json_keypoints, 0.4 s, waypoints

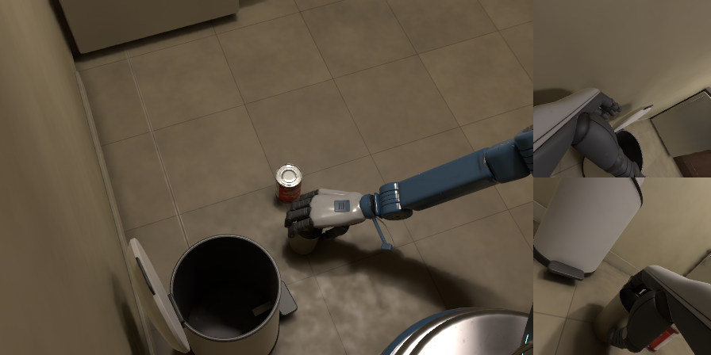R 598 -306 74, 36 15 -92, 84 37 39, 69, tips 22 23 177, 30 114 178, 5 113 178, -17 110 173, -39 113 155. L 549 232 625, 34 -88 -33, -86 -43 27, 136, tips 21 15 175, 30 -148 177, 6 -149 178, -18 -150 173, -40 -147 146. Camera 395 388 1734, 20 -43 -88, -90 -43 0
{"right": {"points": [554.4, -325.0, 184.6, 560.0, -322.9, 56.7, 635.4, -289.9, 91.9], "thumb": [21.7, 22.7, 176.6], "index": [29.9, 113.6, 178.2], "middle": [5.3, 113.3, 178.0], "ring": [-17.5, 109.9, 172.7], "little": [-38.7, 113.0, 155.1]}, "left": {"points": [509.0, 338.3, 663.6, 481.8, 198.8, 646.0, 616.6, 265.6, 603.3], "thumb": [21.3, 15.4, 175.3], "index": [29.9, -148.4, 177.0], "middle": [5.6, -149.0, 177.9], "ring": [-17.8, -149.9, 172.6], "little": [-39.9, -147.0, 145.9]}}

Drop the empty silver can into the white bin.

{"right": {"points": [554.7, -325.2, 200.6, 567.0, -320.2, 75.8, 629.2, -293.0, 104.9], "thumb": [21.7, 36.6, 174.6], "index": [29.8, 106.3, 177.8], "middle": [5.4, 104.6, 176.9], "ring": [-17.5, 107.5, 172.7], "little": [-38.7, 109.7, 155.1]}, "left": {"points": [509.1, 338.1, 663.6, 481.9, 198.7, 645.9, 616.7, 265.4, 603.4]}}
